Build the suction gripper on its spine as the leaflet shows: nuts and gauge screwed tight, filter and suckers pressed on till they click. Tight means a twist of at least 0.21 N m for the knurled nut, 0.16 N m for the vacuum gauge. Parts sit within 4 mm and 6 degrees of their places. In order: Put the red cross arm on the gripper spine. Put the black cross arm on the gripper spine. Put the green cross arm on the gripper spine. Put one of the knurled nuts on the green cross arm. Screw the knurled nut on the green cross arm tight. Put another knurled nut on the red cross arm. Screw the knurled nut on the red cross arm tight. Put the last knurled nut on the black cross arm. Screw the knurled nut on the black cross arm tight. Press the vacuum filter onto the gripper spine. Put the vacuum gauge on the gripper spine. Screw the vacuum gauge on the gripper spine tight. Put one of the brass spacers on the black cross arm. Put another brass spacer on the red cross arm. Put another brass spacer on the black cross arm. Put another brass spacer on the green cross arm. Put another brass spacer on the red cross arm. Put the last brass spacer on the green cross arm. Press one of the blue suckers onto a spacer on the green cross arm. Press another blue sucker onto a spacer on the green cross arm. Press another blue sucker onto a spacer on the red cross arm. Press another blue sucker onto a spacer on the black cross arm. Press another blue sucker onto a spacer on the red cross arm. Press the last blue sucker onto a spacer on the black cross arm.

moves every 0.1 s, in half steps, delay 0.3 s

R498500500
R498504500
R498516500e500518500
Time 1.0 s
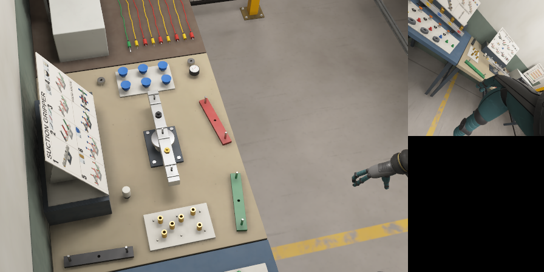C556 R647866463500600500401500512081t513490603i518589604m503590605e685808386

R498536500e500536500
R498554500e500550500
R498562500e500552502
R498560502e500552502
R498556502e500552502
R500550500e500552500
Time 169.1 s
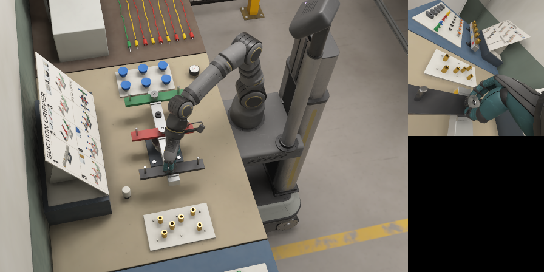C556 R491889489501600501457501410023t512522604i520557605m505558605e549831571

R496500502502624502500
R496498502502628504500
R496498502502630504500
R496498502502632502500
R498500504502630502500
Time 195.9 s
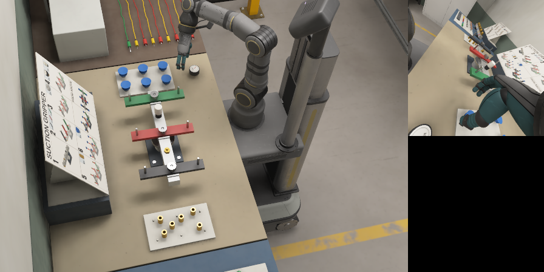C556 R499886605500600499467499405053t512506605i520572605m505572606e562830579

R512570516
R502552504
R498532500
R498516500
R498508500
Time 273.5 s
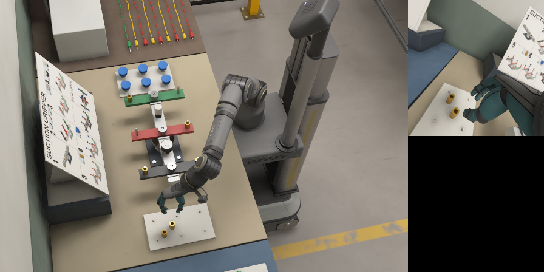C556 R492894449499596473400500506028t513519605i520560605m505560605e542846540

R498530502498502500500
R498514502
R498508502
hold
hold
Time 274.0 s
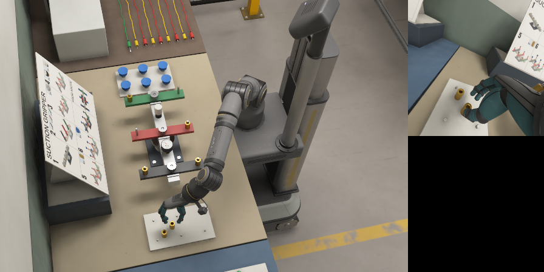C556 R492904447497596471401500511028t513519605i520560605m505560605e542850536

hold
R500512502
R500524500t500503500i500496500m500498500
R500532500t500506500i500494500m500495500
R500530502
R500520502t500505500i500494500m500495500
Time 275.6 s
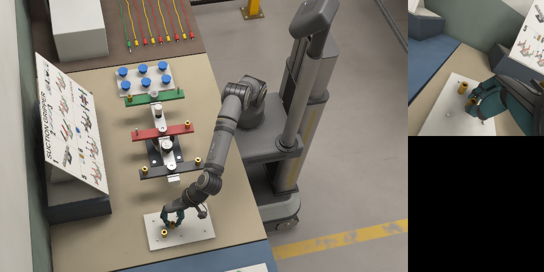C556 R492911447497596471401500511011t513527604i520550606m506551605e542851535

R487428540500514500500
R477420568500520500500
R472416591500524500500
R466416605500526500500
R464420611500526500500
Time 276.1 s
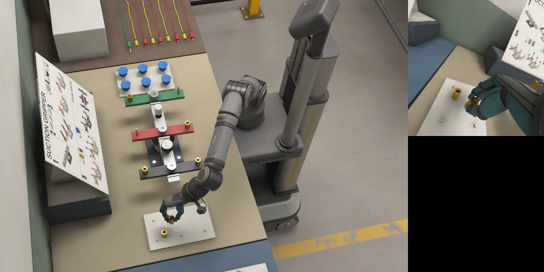C556 R491902450495596471401500516010t513528604i521549605m504552605e542849537

R462426615500524498500
R458432617502524498500
R454438621502526500500
R450446621502526500500
R446456623502526500500
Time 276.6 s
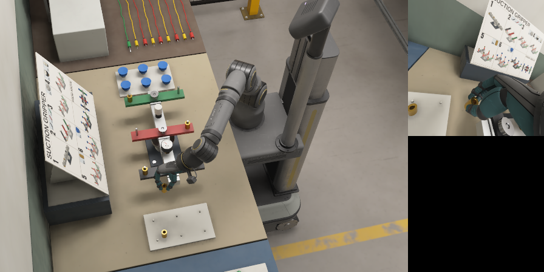C556 R484885471490595471406500533010t513528604i521549605m504552605e546839550

R440466625502526500500
R436478625500526500500
R434486623500526500500
R438492615500524500500
R444496603500520500500
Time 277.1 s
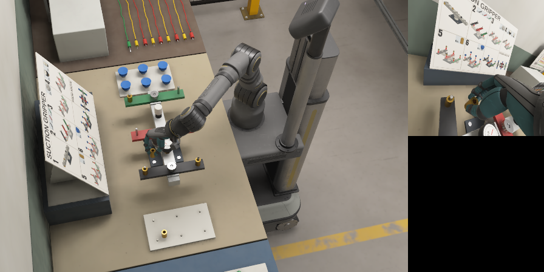C556 R472873499484596475415500552010t513528604i521549605m504552605e550833564

R459502575500514500500
R473508548
R486512522502504500500
R494512510
R498510504
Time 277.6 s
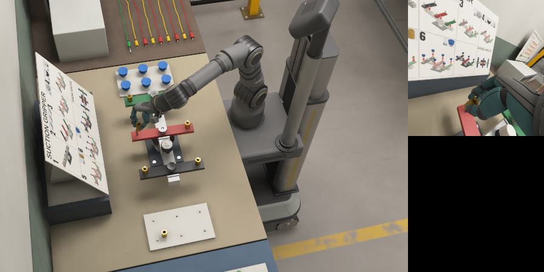C556 R461872520481595477423500564010t513528604i521549605m504552605e550832568

hold
hold
R498502500m501493497
hold
hold
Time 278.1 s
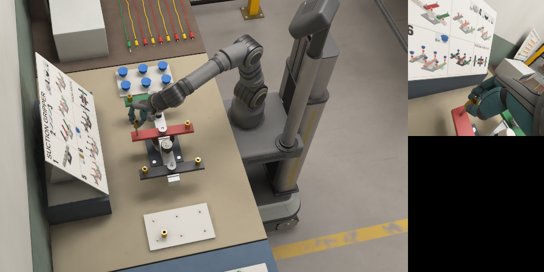C556 R459875523481596478424499565010t513528604i521549605m504552605e550832569

hold
hold
R498500500506500496500
R498504498512500492500
R496506496516500490500
R496508496516500490500
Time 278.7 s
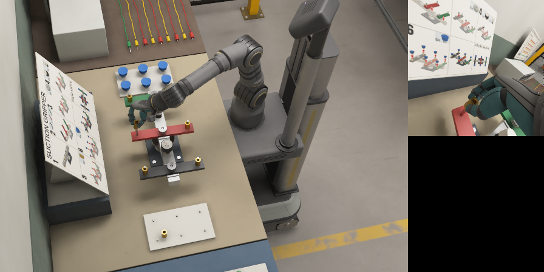C556 R459875523481596478424499565010t513528604i521549605m506552605e550832569

R496508498512500492500
R498508498
R498510500
R498510500
R498512502
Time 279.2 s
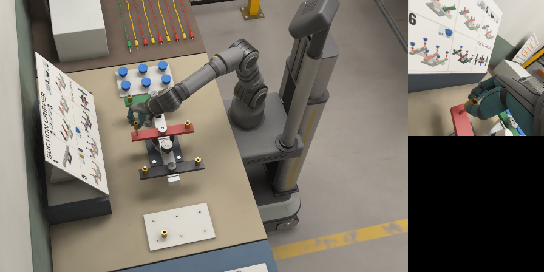C556 R459876522487598487424498565010t513528604i521549605m506552605e546833565

R498510502t503513496m499493497
hold
hold
hold
R500514502
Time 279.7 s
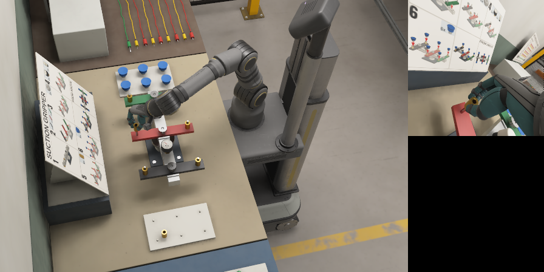C556 R459879522487599488424498565010t513528604i521549605m506552605e545834564

R500528502
R500538500
R498538500
R498530500t500513496i498493498
R498520500t500510497i498495499m500495498
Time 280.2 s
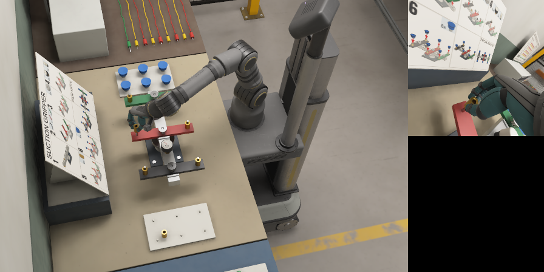C556 R459882522487599488424498565010t514528604i521549605m505551605e545834564

Rt500503499i499498499m500498499
Rt501500500i500501500m500501500
Rt501499500i501501500m500501500
Rt501498500i501502500m500502500
Rt500498500i500502500m500502500
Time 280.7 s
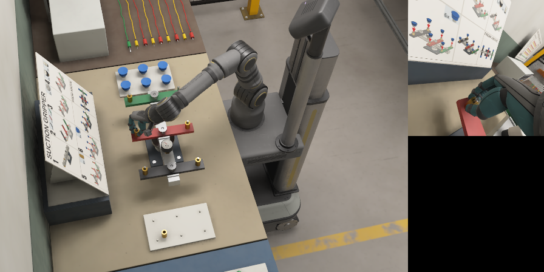C556 R459887522487599488424498565010t514528604i520549605m505552605e545834564

R500500502t500495500i500506500m500505500
Rt499496500i499506500m500505500
Rm500503500
hold
hold
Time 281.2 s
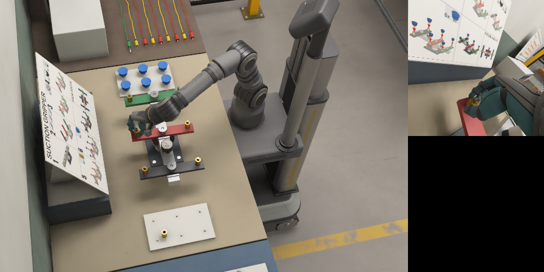C556 R459887522487599488424498565017t514524604i521553605m505555605e545834564

hold
R498482502502496500500
R498460502502490498500
R498424500502478498500
R498398500502468498500t499497500i500502500m501501500
R502382496502460498500
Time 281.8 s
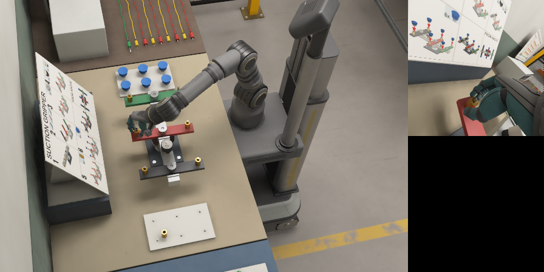C556 R459887522488599489423498564024t513522604i520557605m505558605e545834564

R506382488504458496500
R521404462504458496500t500499500m500501500
R537434431504458498500
R552470405504458498500
R558496393504456498500
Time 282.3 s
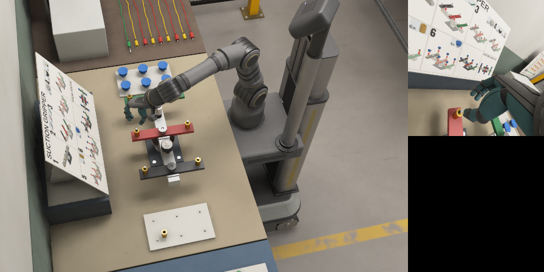C556 R459864521493599488410498543028t513519604i520559605m506559605e547833567

R558518387504456498500
R556530387504454498500
R552538385504454500500
R546544385504454500500
R540548385504456500500
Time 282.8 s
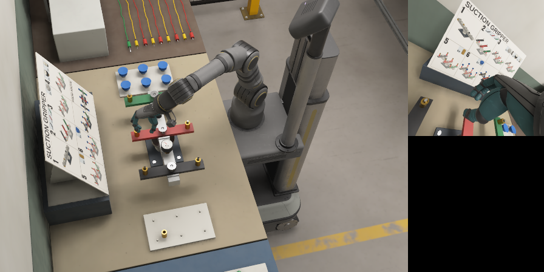C556 R470859502497599490401499515028t513519604i520559605m506560605e547833563

R534552385504456500500
R528558385504454500500
R522564388504454500500
R518568388504454500500
R514570390502456502500
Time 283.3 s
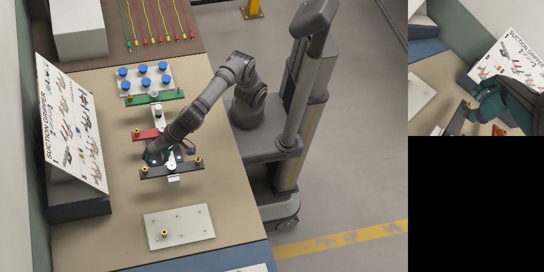C556 R481870475500600494402499478028t513519604i520559605m506560605e542839552

R512574392502456502500
R510576398502456502500
R508580412502458502500
R507582432502462502500
R503576460500472502500
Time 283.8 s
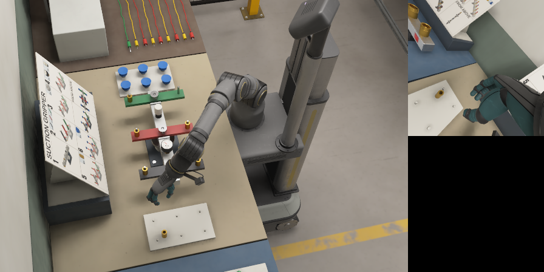C556 R484883453501600498414500450028t513519604i520559605m506560605e537848540

R502566482500484502500
R498546496
R498528502500498500500
R498514502
R498506502
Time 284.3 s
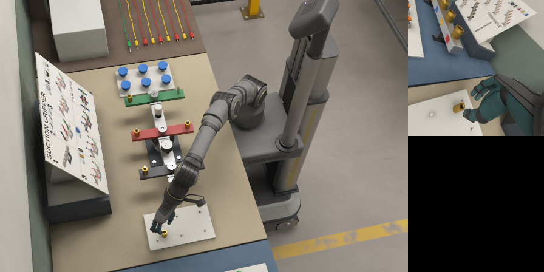C556 R486900439500600500429500430028t513519604i520559605m506560605e533859532

hold
hold
hold
R500512502
R500524502t500503500i500497500m500497500
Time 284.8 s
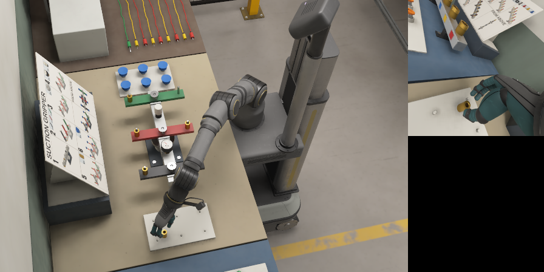C556 R486904439500600500430500429028t513519604i520559605m506560605e533859532

R500532502t500505500i500495500m500495500
R498530502t500505500i500495500m500495500
R498520502t500505500i500494500m500495500
Rt500504500i500494500m500495500
R500502502t500504500i500494500m500495500
Rt500502500i500494500m500495500
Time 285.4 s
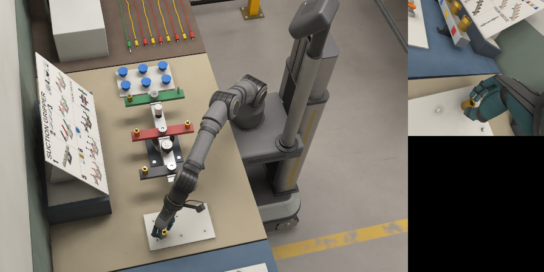C556 R486909439500600500430500429020t513523604i520555605m506556605e532859532

Ri499498499m500499499
Rt500507498i499497498m500498498
Rt501513496i498495498m499496498
R498496502t502515495i499493498m499495498
R498480502t502513496
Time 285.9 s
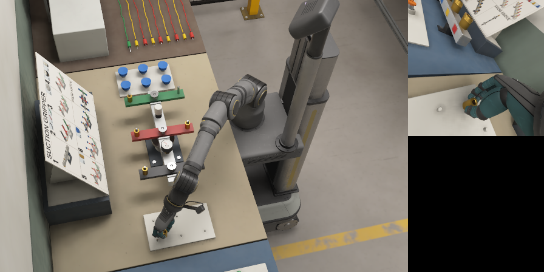C556 R486911439500600500430500429013t513525605i521549606m506550606e532859532

R498458502i498492497m500494498
R500424502
R502400506i498492497
R502394526
R505402554
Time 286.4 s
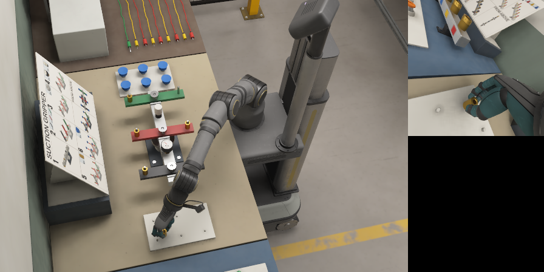C556 R486908439500600500429500429010t513527604i521550606m505551605e532859532

R508418586
R512434608
R514448624500494500500
R514458630500486498500
R514464634500474498500
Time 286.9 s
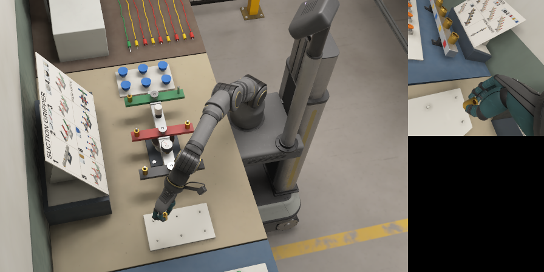C556 R487888446500600500430500429010t513527604i520550605m505550605e534851538

R514470636502468498500
R514472636502462500500
R512474636502460500500
R510476634500460500500
R508478634500460498500
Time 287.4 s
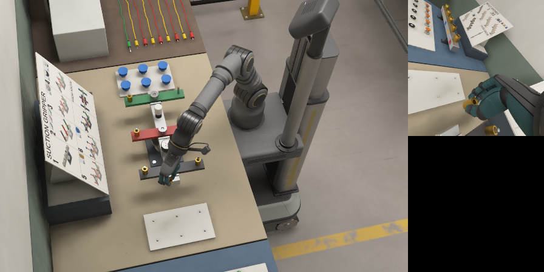C556 R490879473500600499439499421010t513527604i520550605m505550605e545834563

R506480634500460498500t500513496
R506482636502460498500
R504484638502460500500
R502486638500460500500
R500490638500460498500
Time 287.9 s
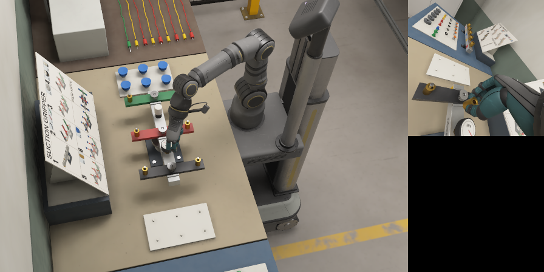C556 R492874505499600500467500406010t513527604i520550605m505550605e563830577

R500492636500460498500
R500494636502460498500
R498496638502460498500
R496498638502460498500
R496500638502460498500
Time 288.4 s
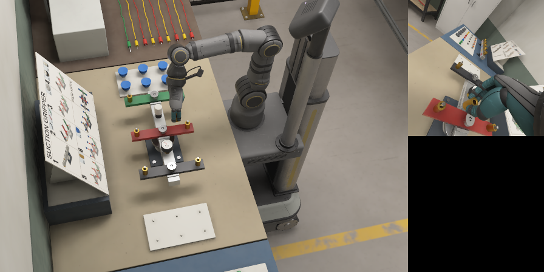C556 R493871531499600499492499400010t512527604i520549605m505550605e567830579

R498500626502468500500
R498504610502476500500
R497510576
R497518546
R498518520
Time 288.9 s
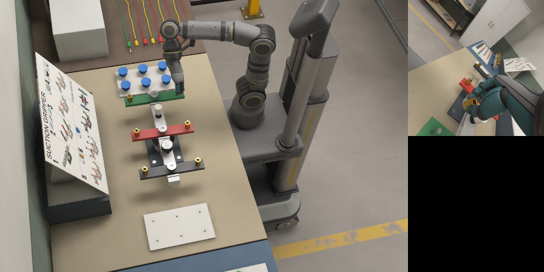C556 R493871560499600499521500402010t512527604i520549605m505550605e563830580

R498516508
R498510502t502513496m500494497
R498508500
hold
hold
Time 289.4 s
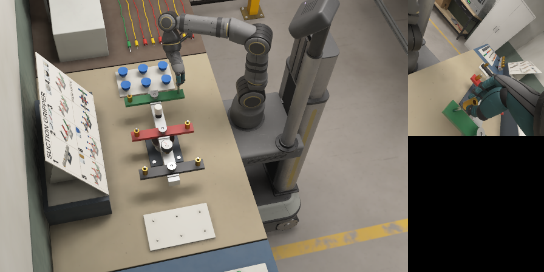C556 R493874571499600500526500403010t512527604i520549605m505550605e560830581

R498500500
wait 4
R500504502498500498500
R500508502496500498500
R500510502494500498500
R498512502
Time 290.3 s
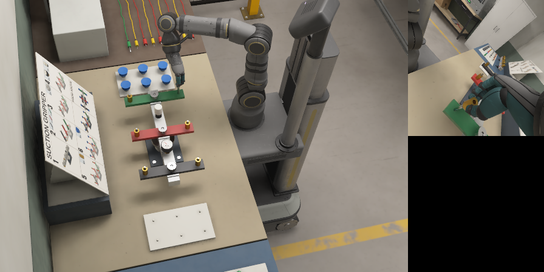C556 R493875571499600500526500403010t512527604i520549605m505550605e560830581

R498512500
R498514500
R500512500
R500510500
R498506502
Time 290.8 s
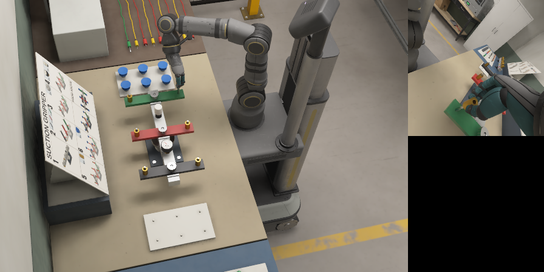C556 R493877571500600497526497403010t512527604i520549605m505550605e560830581

hold
hold
hold
hold
R500514500
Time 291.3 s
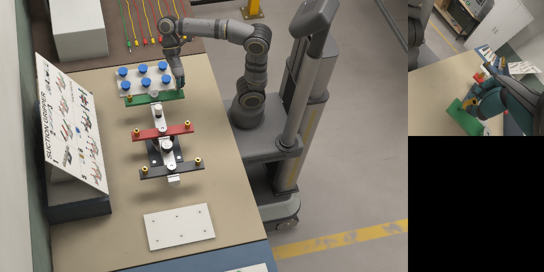C556 R493879571500600497526497403010t512527604i520549605m505550605e560830581

R500528500
R500538500
R498538500
R498530500
R498518500t502510497i499494498m500495498
R500508500t501503499i500498499m500498499
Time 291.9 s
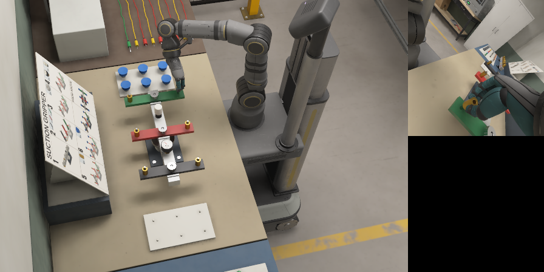C556 R493883571500600497526497403010t512527604i520549605m505550605e559830581

Rt500499500i500501500m500501500
Rt499499500i500501500m500502500
Rt500499500i500502500m500502500
Rt500498500i500502500m500502500
Rt500495500i499507500m500505500
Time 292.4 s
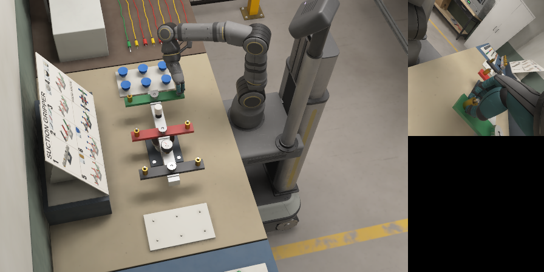C556 R493887571500600497526497403012t513526604i521550605m506551605e559830581

hold
Rt500498500i500504500
Ri500501500
Rm500501500
hold
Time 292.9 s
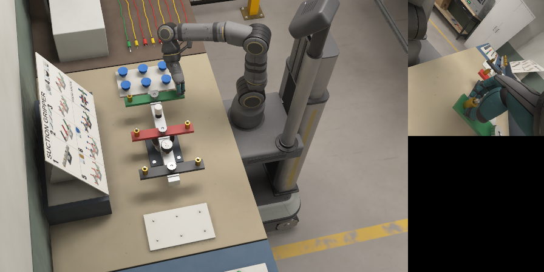C556 R494887571500600498526498403024t512521604i520557606m506556605e559830581

hold
R498482500
R498464504
R496442516
R493432534500504500500t500497500i500503500m500503500
R485442566500516500500t500492500i500508500m500508500
R476466594500528500500t500487500i500512500m500512500
R468508607502536498500i500510500
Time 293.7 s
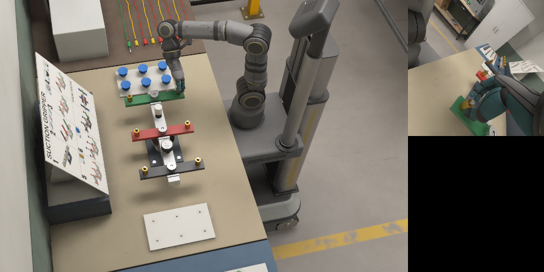C556 R493881572500600498526498403024t512521604i520558606m506558605e559830581

R460544603502540498500
R456574591504540500500
R455588579504538500500
R461592559504534500500
R471588541502530500500
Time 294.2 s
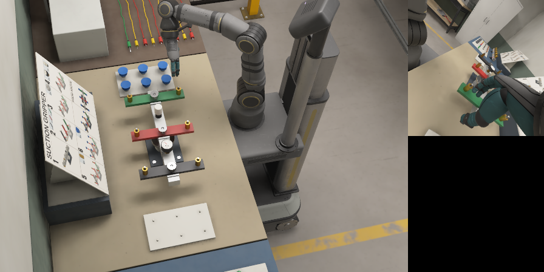C556 R488878589500600498507498400049t512509605i520570606m506570605e553831582

R484578522
R494566510502510500500
R498548502
R498528500
R498514500
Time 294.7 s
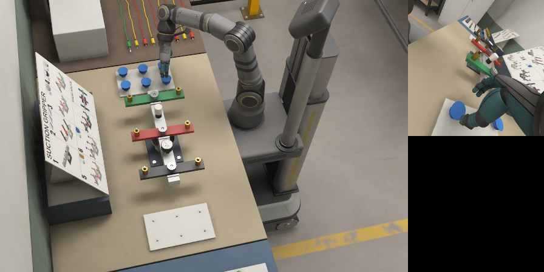C556 R481896602500600499483499401050t512508604i520571606m506570605e544833585

R498508500
hold
hold
hold
hold
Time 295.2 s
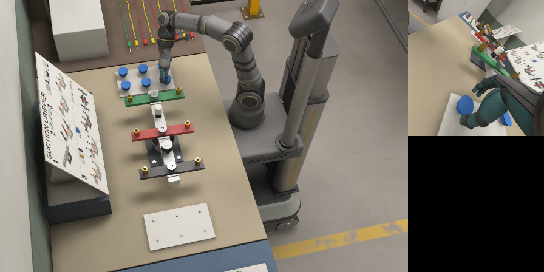C556 R481903602500600500482500402050t512508604i520571606m506570605e542833585

hold
hold
hold
R500500498
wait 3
R500514500
R500528500t500503500i500498500m500497500
R500538500t500506500i500496500m500495500
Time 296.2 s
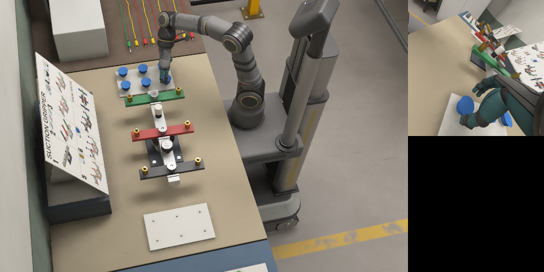C556 R481903602500600500482500402050t512508604i520571606m506570605e543833585

R498536500i500496500m500495500
R500526500t500505500i500495500m500495500
Rt500504500i500495500m500495500
Rt500504500i500495500m500495500
R498500500t500504500i500494500m500495500
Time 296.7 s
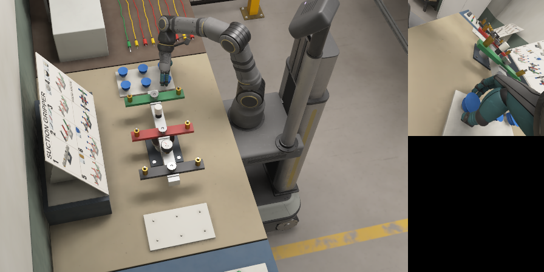C556 R481909602500600500482500402041t512513604i520567606m506565605e541834585

Rt500504500i500494500m500495500
Rt500504500i500494500m500495500
Rt500504500i500494500m500497500
Rt500501500i500498500m500499500
Rt501509498i499496498m500496498
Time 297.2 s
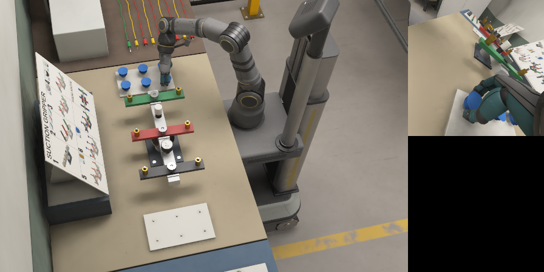C556 R481910602500600500482500402028t513518605i520558606m506558605e540834585

R500498500t502517496i499492497m499493497
R500482500500496500500t502521494i499490497m499490496
R500462500500494500500
R500430498500486500500t501519494i498489497m500490496
R504406494500480500500
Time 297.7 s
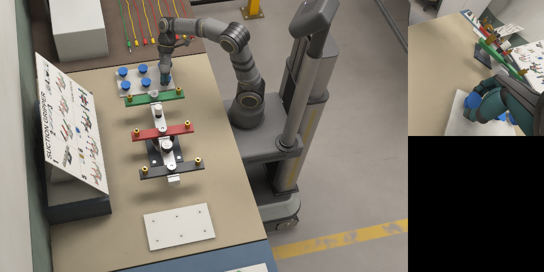C556 R481910602500600500482500402024t513520604i520556605m505557605e540834585

R516394478500472500500
R533396459500470500500
R547406439498470500500
R553416425498470500500
R546428409498470498500
